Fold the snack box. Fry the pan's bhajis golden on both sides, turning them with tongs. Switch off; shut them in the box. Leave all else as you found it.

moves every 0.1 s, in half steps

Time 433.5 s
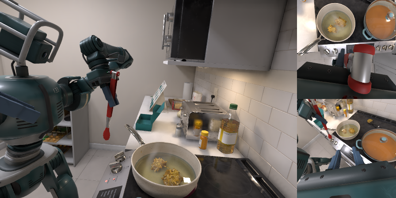C514 R450529313554561558573500432036e355528265 L473542379540591486467500406013e466501459

hold
hold
hold
hold
hold
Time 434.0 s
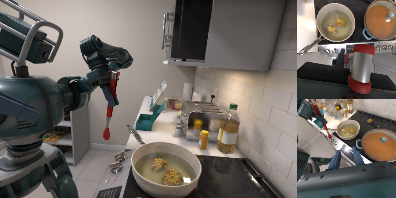C514 R450529313554561558573500432036e355528265 L473542379540591486467500406013e466501459

hold
hold
hold
hold
hold
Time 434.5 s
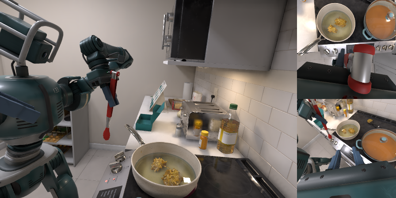C514 R450529313554561558573500432036e355528265 L473542379540591486467500406013e466501459

hold
hold
hold
hold
hold
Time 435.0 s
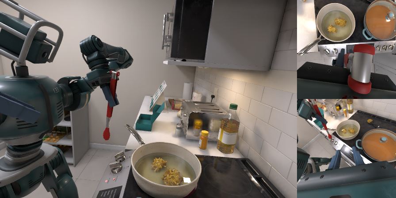C514 R450529313554561558573500432036e355528265 L473542379540591486467500406013e466501459

hold
hold
hold
hold
hold
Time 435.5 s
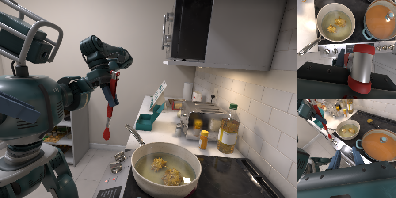C514 R450529313554561558573500432036e355528265 L473542379540591486467500406013e466501459

hold
hold
hold
hold
hold
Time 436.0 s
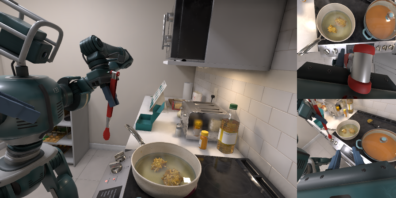C514 R450529313554561558573500432036e355528265 L473542379540591486467500406013e466501459

hold
hold
hold
hold
hold
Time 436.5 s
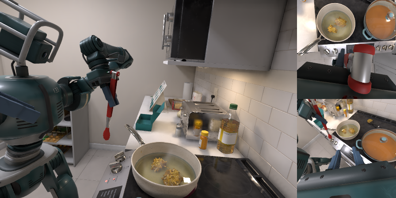C514 R450529313554561558573500432036e355528265 L473542379540591486467500406013e466501459

hold
hold
hold
hold
hold
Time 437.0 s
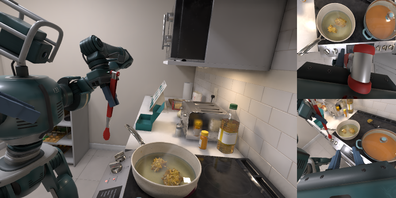C514 R450529313554561558573500432036e355528265 L473542379540591486467500406013e466501459

hold
hold
hold
hold
hold
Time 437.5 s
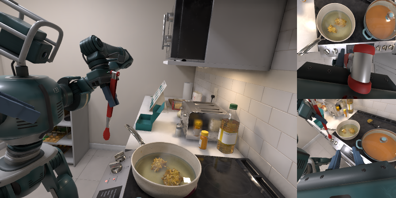C514 R450529313554561558573500432036e355528265 L473542379540591486467500406013e466501459

hold
hold
hold
hold
hold
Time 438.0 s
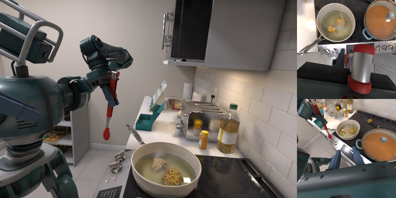C514 R450529313554561558573500432036e355528265 L473542379540591486467500406013e466501459

hold
hold
hold
hold
hold
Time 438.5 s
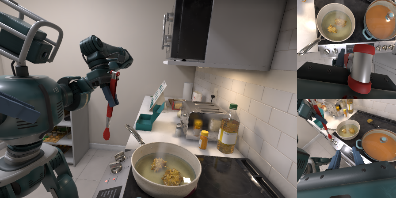C514 R450529313554561558573500432036e355528265 L473542379540591486467500406013e466501459

hold
hold
hold
hold
hold
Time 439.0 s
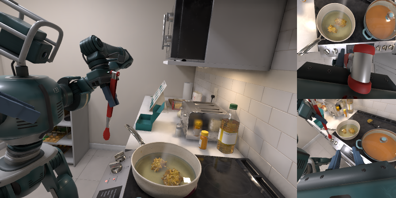C514 R450529313554561558573500432036e355528265 L473542379540591486467500406013e466501459

hold
hold
hold
hold
hold
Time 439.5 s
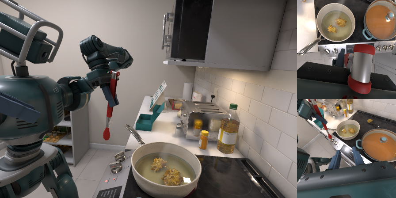C514 R450529313554561558573500432036e355528265 L473542379540591486467500406013e466501459

hold
hold
hold
hold
hold
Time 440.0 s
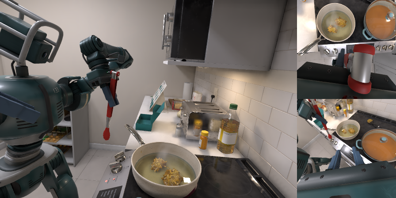C514 R450529313554561558573500432036e355528265 L473542379540591486467500406013e466501459

hold
hold
hold
hold
hold
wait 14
